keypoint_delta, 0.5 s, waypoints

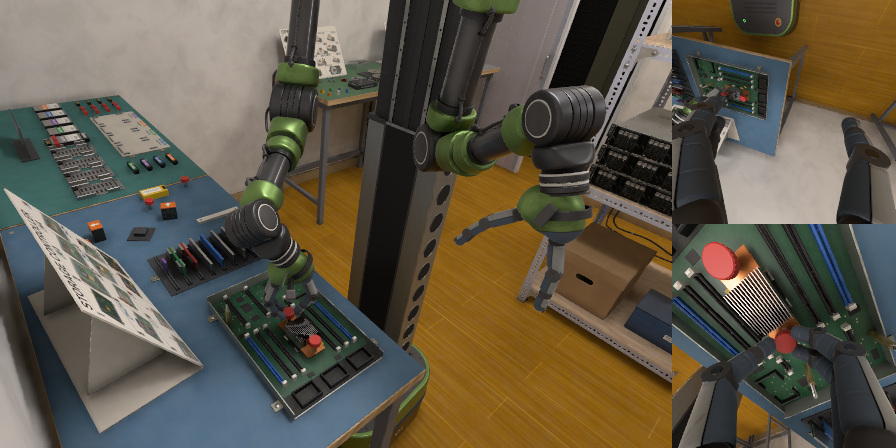R -52 645 611, -2 100 1, -99 -2 -17, 15, tips 0 -17 145, 12 16 146, -12 15 146. L 287 398 487, -31 95 5, 66 25 -71, 126, tips 0 75 145, 12 -74 147, -12 -74 147. Base. Camera 702, 4 57 82, 100 -7 0

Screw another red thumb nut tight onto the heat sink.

R498500498478500476528501523t500515494i500489496m500489496 L500500499 B500500500
